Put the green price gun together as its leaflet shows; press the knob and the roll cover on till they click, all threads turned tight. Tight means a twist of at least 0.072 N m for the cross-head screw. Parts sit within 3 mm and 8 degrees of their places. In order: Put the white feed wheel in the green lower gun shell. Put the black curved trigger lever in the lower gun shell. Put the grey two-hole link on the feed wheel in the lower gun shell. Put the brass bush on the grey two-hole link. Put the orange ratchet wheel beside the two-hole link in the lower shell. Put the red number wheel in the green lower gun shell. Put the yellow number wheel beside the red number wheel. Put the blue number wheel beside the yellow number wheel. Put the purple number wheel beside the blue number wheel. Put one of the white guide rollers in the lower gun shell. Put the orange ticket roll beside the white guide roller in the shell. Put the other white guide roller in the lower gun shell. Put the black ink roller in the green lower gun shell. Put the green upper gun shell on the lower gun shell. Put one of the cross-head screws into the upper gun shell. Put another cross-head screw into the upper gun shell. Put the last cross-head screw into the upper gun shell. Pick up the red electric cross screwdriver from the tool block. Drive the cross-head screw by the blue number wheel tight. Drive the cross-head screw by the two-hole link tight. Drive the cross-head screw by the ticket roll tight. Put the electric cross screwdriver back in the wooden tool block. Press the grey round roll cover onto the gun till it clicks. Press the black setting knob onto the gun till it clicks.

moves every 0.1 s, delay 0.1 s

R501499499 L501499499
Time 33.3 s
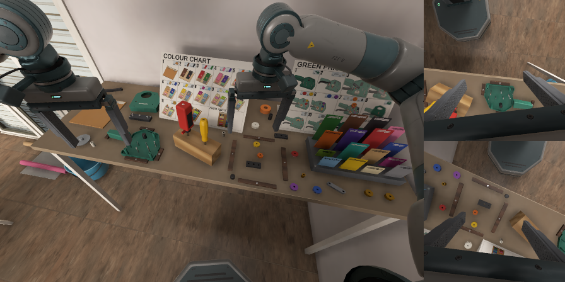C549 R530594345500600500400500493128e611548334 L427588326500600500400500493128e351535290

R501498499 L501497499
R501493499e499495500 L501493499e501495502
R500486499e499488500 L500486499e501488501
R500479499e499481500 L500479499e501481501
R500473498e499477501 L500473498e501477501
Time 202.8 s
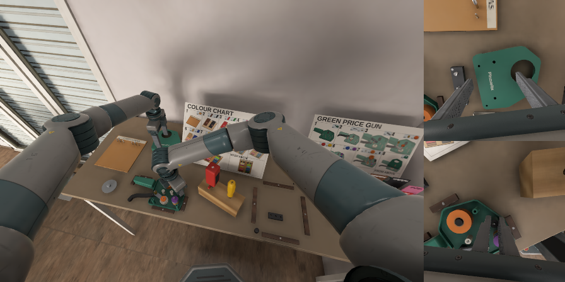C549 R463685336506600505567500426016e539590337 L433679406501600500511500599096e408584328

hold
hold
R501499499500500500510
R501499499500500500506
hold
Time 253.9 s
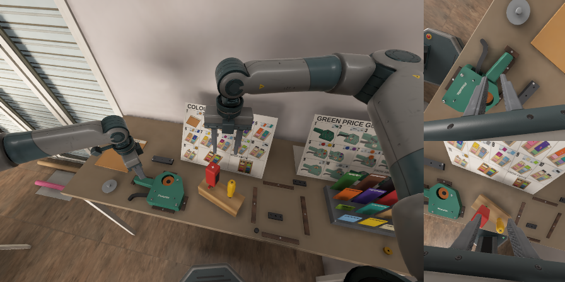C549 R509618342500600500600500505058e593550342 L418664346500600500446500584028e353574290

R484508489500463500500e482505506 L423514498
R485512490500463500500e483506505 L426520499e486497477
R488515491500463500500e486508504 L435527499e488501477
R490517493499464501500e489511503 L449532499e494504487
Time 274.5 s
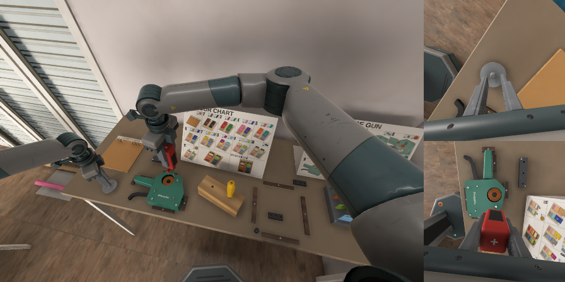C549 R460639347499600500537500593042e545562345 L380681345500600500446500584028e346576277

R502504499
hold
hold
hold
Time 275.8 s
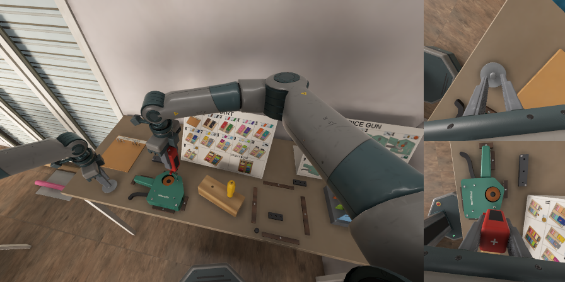C549 R460643347500600500537500593042e545564345 L380681346500600500446500584028e346576277

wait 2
R501501499
R501502499
hold
R501503499
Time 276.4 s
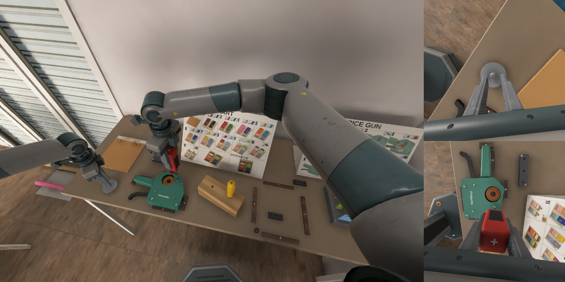C549 R460643348500600500537500593042e545565345 L380681346500600500446500584028e346576277

hold
R501504499
hold
hold
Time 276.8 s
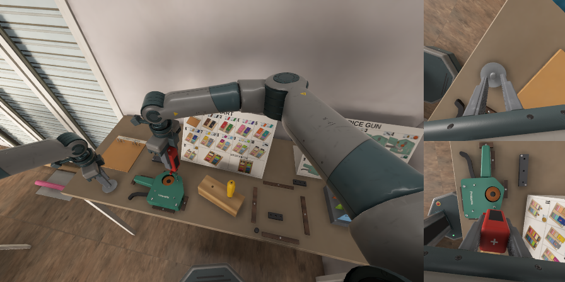C549 R460643348500600500537500593042e545565345 L380681346500600500446500584028e346576277

R501504499
R501505499
R501505499501501501500
hold
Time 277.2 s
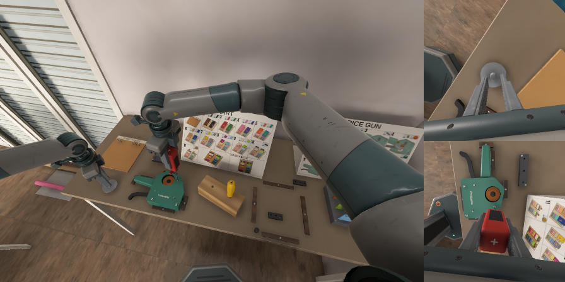C549 R460643348500600500537500593042e545565345 L380681346500600500446500584028e346576277

hold
hold
R501505500
hold
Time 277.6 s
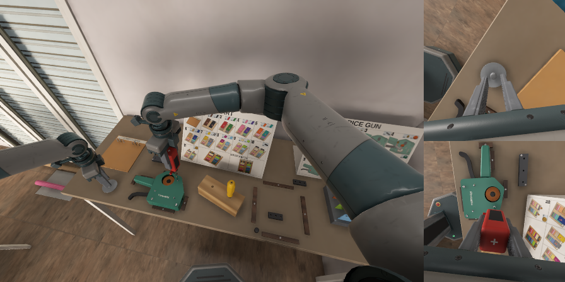C549 R460643348500600500538500593042e545565345 L380681346500600500446500584028e346576277

hold
R501505499
hold
R501505499
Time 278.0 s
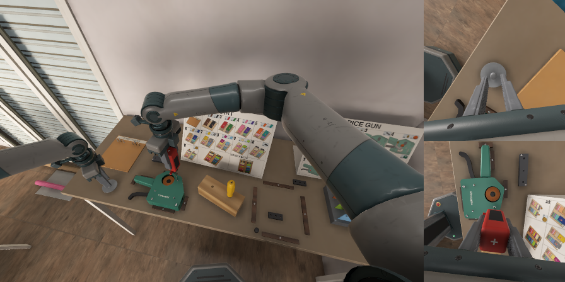C549 R460644348500600500538500593042e545565345 L380681346500600500446500584028e346576277

hold
R501506500
hold
hold
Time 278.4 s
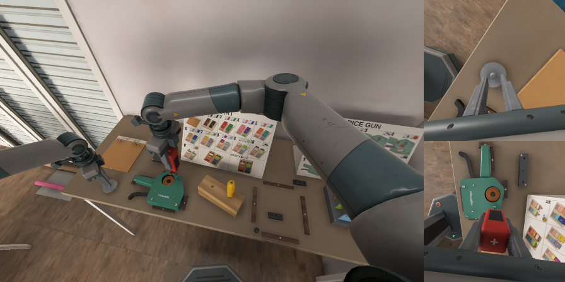C549 R460644348500600500538500593042e545565345 L380681346500600500446500584028e346576277

hold
hold
R501506499501501501500
hold
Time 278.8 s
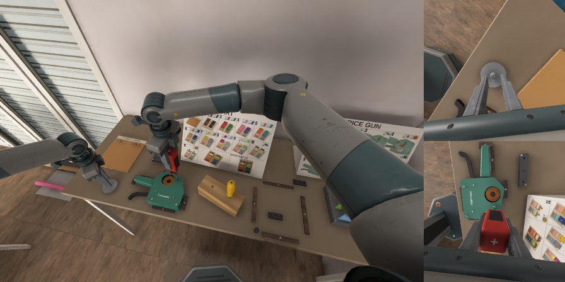C549 R460644348500600500538500593042e545565345 L380681346500600500446500584028e346576277

hold
hold
hold
hold
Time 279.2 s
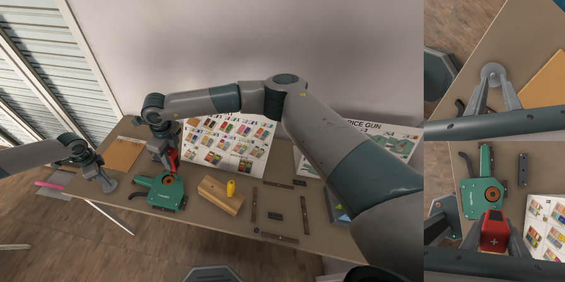C549 R460644348500600500538500592042e545565345 L380681346500600500446500584028e346576277

hold
hold
hold
hold
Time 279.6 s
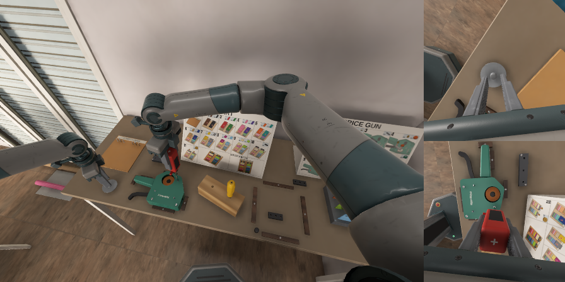C549 R460644348500600500538500593042e545565345 L380681346500600500446500584028e346576277

hold
R501498499500500500500
hold
hold
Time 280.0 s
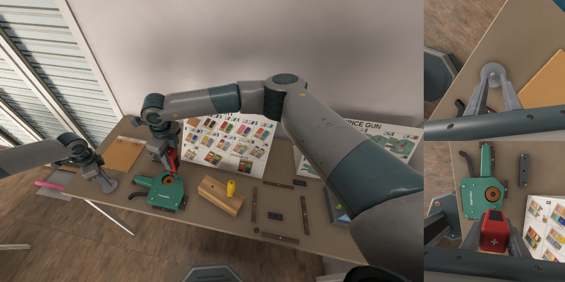C549 R460644347500600500536500593042e544565345 L380681346500600500446500584028e346576277

hold
hold
R501498499500496501500
R501498499500491501500
